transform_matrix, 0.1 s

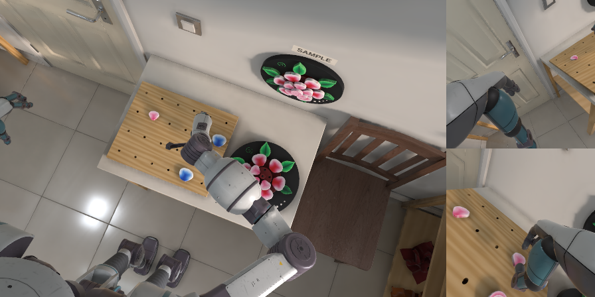R 618 -54 44, 1 0 -100, 99 16 1, 23, tips 24 28 134, 25 88 135, 9 54 93. L 379 521 236, 1 0 -100, -100 0 -1, 119, tips 22 14 152, 30 -130 154, 6 -130 154. Base. Camera 289 -267 1412, 21 8 -97, 36 -93 0
right matrix: -0.162 0.987 0.006 0.618 0.987 0.162 0.001 -0.054 0.000 0.007 -1.000 0.044; gripper: 0.023; thumb: 0.024 0.028 0.134; index: 0.025 0.088 0.135; middle: 0.009 0.054 0.093
left matrix: -0.001 -1.000 0.007 0.379 -1.000 0.001 0.004 0.521 -0.004 -0.007 -1.000 0.236; gripper: 0.119; thumb: 0.022 0.014 0.152; index: 0.030 -0.130 0.154; middle: 0.006 -0.130 0.154
base: 0.000 0.000 0.000

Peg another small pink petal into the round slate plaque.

right matrix: -0.153 0.988 0.006 0.618 0.988 0.153 0.001 -0.054 0.000 0.006 -1.000 0.044; thumb: 0.024 0.029 0.134; middle: 0.009 0.054 0.092
left matrix: -0.001 -1.000 0.007 0.379 -1.000 0.001 0.003 0.521 -0.003 -0.007 -1.000 0.235
